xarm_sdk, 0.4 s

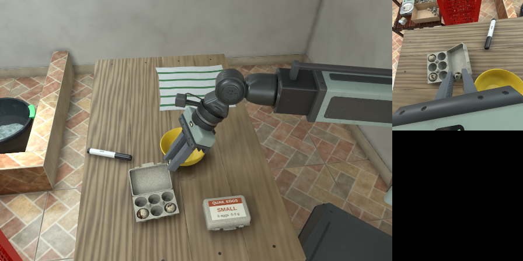R 624 415 855, 32 43 -84, 81 -59 1, 23. Camera 258 851 1519, 40 -60 -70, -81 -59 4
arm.set_servo_cartesian([623.7, 414.7, 855.3, 179.4, -32.7, 54.5])
arm.set_gripper_position(177)

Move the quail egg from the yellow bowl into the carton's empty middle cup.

arm.set_servo_cartesian([592.4, 501.5, 856.1, 179.6, -32.8, 54.5])
arm.set_gripper_position(162)
